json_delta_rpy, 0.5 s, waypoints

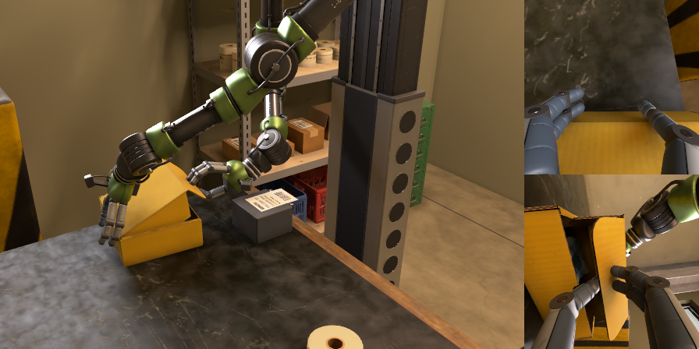R 429 -71 979, 99 -15 7, -7 1 100, 2, tips 0 -12 146, 12 7 144, -12 7 145. L 660 -85 917, 41 -6 -91, -23 -97 -4, 75, tips 0 46 146, 12 -47 147, -12 -46 147. Base. Camera 990 1053 1612, -51 -74 -44, -82 57 0

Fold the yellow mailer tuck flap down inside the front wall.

{"right": {"position": {"x": 9.2, "y": -1.4, "z": -5.4}, "rotation": {"roll": 0.2, "pitch": 1.9, "yaw": -0.2}, "grip": 0.00, "thumb": {"thumb_x": 0.0, "thumb_y": 24.0, "thumb_z": -13.1}, "index": {"index_x": 0.0, "index_y": -17.3, "index_z": -7.3}, "middle": {"middle_x": 0.0, "middle_y": -16.7, "middle_z": -6.3}}, "left": {"position": {"x": -6.7, "y": 0.2, "z": -4.8}, "rotation": {"roll": 0.1, "pitch": 0.5, "yaw": -0.6}, "grip": 0.62, "thumb": {"thumb_x": 0.0, "thumb_y": 2.0, "thumb_z": -0.2}, "middle": {"middle_x": 0.0, "middle_y": -0.7, "middle_z": -0.3}}}
